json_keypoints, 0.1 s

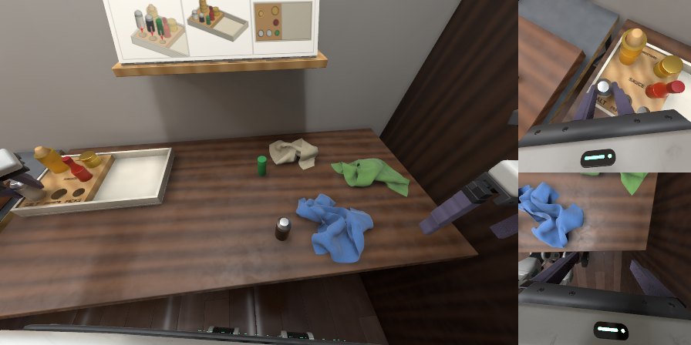R 328 -388 958, 0 -1 -100, 0 -100 1, 128. L 431 681 872, 33 37 -87, 75 -67 0, 37. Base. Head 3 49. Camera 148 4 1305, 66 3 -75, 5 -100 0
{"right": {"points": [327.8, -387.4, 1077.6, 327.8, -314.1, 957.2, 327.9, -462.1, 958.1]}, "left": {"points": [390.7, 636.6, 976.1, 451.7, 662.4, 872.1, 409.4, 700.2, 872.2]}, "base": [0.0, 0.0, 0.000], "head": [0.052, 0.850]}

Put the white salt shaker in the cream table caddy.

{"right": {"points": [327.9, -387.7, 1077.6, 327.9, -314.4, 957.2, 328.0, -462.4, 958.1]}, "left": {"points": [390.7, 636.6, 972.1, 444.6, 668.8, 868.1, 416.5, 693.9, 868.2]}, "base": [0.0, -0.1, 0.000], "head": [0.050, 0.848]}
